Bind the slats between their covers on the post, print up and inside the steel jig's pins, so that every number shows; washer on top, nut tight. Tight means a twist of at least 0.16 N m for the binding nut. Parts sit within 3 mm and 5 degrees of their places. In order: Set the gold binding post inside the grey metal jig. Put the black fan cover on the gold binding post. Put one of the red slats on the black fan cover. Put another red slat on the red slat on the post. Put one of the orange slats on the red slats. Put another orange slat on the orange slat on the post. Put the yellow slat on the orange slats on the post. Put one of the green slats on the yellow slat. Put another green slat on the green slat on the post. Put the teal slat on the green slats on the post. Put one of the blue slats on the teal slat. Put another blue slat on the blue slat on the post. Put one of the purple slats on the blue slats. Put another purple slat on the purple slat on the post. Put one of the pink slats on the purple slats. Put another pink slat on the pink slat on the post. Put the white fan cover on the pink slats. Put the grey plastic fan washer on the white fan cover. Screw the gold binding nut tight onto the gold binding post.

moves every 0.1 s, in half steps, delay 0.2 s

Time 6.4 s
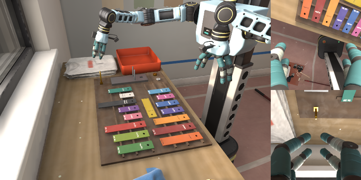C533 R445606512467594492524500403018t519483631i519517631m481517631r481483631e518569569 L574589423500600500449500586111t519566631i519434631m481434631r481566631e644556404

R506574503
R506588503500498500500
R504584504
R506568503
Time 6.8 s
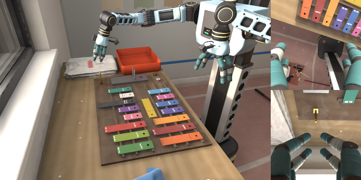C533 R445612512467594492524500403018t519483631i519517631m481517631r481483631e518571570 L574589423500600500449500586111t519566631i519434631m481434631r481566631e644556404

R506542503
hold
hold
hold
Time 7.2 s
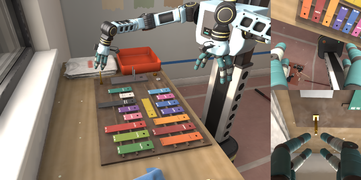C533 R446624512467594492525500403018t519483631i519517631m481517631r481483631e519577571 L574589423500600500449500586111t519566631i519434631m481434631r481566631e644556404

hold
R497510500
R491522498
R487532496
R486534498
